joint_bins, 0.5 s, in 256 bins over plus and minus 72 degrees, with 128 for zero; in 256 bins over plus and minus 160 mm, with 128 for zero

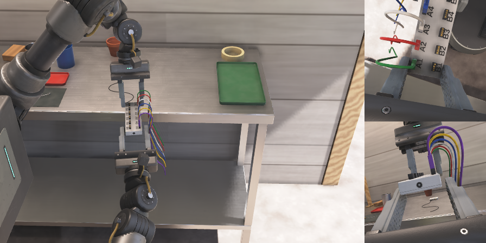R joints 47 -6 -71 88 -9 16 -131, 391 298 153, -13 92 36, 99 14 0, 56. L joints 140 -3 110 123 70 40 77, 376 403 178, 5 -33 -94, -99 -14 0, 44. Torso joints 631. Camera 543 -637 896, -1 80 -60, 100 2 0

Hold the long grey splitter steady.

130 113 126 112 131 129 125 129 128 128 128 128 128 128 128 79 128
